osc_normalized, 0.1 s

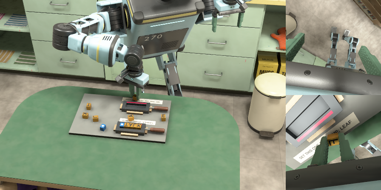R 467 -249 36, -1 0 -100, -78 -63 1, 21. L 384 198 246, 0 0 -100, 0 -100 0, 110. Camera 1794 -603 1181, -74 22 -64, 29 96 -2

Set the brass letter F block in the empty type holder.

[0.000, 0.000, 0.044, 0.000, 0.000, 0.000, 1.00, 0.000, 0.000, 0.000, 0.000, 0.000, 0.000, -1.00]
